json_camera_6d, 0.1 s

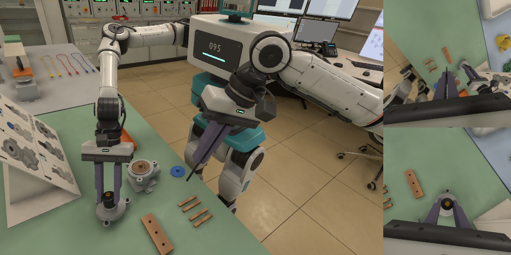R -241 206 622, -7 98 18, -100 -6 -6, 35. L 20 67 489, -42 74 53, -87 -15 -47, 4. Base. Camera 612, 8 -82 -57
{"right": {"position": [-0.241, 0.206, 0.622], "rotation": [0.046, 0.184, -0.982, -0.997, -0.057, -0.057], "gripper": 0.035}, "left": {"position": [0.020, 0.067, 0.489], "rotation": [0.266, 0.656, -0.707, -0.870, -0.153, -0.469], "gripper": 0.004}, "base": [0.000, 0.000, 0.000]}

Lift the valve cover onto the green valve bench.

{"right": {"position": [-0.243, 0.213, 0.628], "rotation": [0.046, 0.184, -0.982, -0.997, -0.059, -0.058], "gripper": 0.000}, "left": {"position": [0.021, 0.066, 0.489], "rotation": [0.266, 0.656, -0.707, -0.870, -0.153, -0.469], "gripper": 0.000}, "base": [0.000, 0.000, 0.000]}
